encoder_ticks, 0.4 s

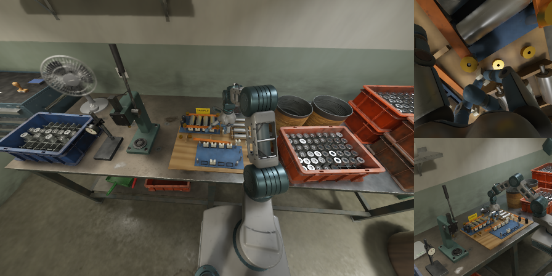R joints 4 -19 38 90 0 53 91, 651 97 867, 0 0 -100, 23 -97 0, 84, tips 0 -126 135, 14 0 157, 0 -24 99, -14 0 157. Torso joints 576. Base. Head 4 50. Camera 16 169 1543, 64 5 -77, 8 -100 0
2096,1835,2477,3067,2049,2647,3081,84,0,-126,135,14,0,157,0,-24,99,-14,0,157,576,0,0,2048,2099,2622

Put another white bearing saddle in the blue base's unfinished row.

2095,1834,2414,3088,2049,2688,3092,83,0,-127,135,1,0,150,0,-23,99,-1,0,150,576,0,0,2048,2099,2621
